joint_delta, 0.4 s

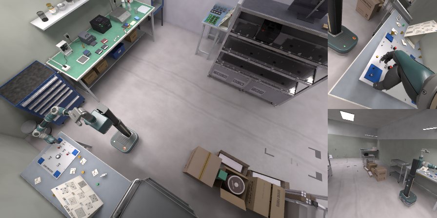R joints 76 74 -90 66 129 -82 -106, 466 -450 916, 2 -1 -100, 0 100 -1, 76, tips 15 1 124, 24 93 125, 6 92 125, -10 41 66, -21 39 59. Torso joints 723. Base. Camera 88 843 2585, -36 -21 -91, -51 86 1

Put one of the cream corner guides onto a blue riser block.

R557526488691474591695501t500501500i500500500m500500501r500500500l500500500 B500500500
